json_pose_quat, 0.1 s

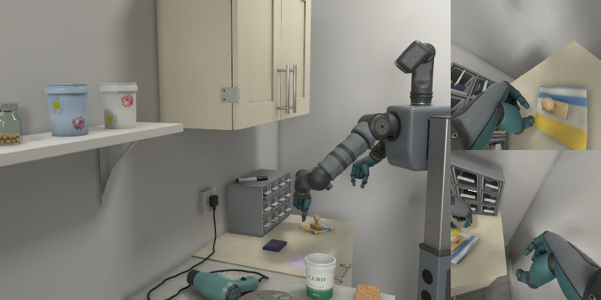R 380 26 173, -3 17 -98, 99 17 0, 20, tips 15 23 124, 15 71 126, 6 43 75, -10 40 66, -21 39 60. L 397 275 47, 6 7 -100, -84 55 -1, 8, tips 15 -30 125, 15 -62 126, 6 -44 74, -10 -40 66, -21 -39 60. Camera -1285 1165 621, 94 -30 -15, -31 -95 -1
{"right": {"position": [0.380, 0.026, 0.173], "rotation": [0.068, -0.642, -0.761, -0.057], "gripper": 0.020, "thumb": [0.015, 0.023, 0.124], "index": [0.015, 0.071, 0.126], "middle": [0.006, 0.043, 0.075], "ring": [-0.010, 0.040, 0.066], "little": [-0.021, 0.039, 0.060]}, "left": {"position": [0.397, 0.275, 0.047], "rotation": [0.043, -0.475, 0.879, 0.017], "gripper": 0.008, "thumb": [0.015, -0.030, 0.125], "index": [0.015, -0.062, 0.126], "middle": [0.006, -0.044, 0.074], "ring": [-0.010, -0.040, 0.066], "little": [-0.021, -0.039, 0.060]}}

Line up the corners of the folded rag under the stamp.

{"right": {"index": [0.015, 0.071, 0.125], "middle": [0.006, 0.044, 0.075], "little": [-0.021, 0.039, 0.059]}, "left": {"position": [0.394, 0.278, 0.045], "rotation": [0.037, -0.539, 0.841, 0.019], "thumb": [0.015, -0.031, 0.125], "index": [0.015, -0.063, 0.126], "ring": [-0.009, -0.040, 0.066]}}
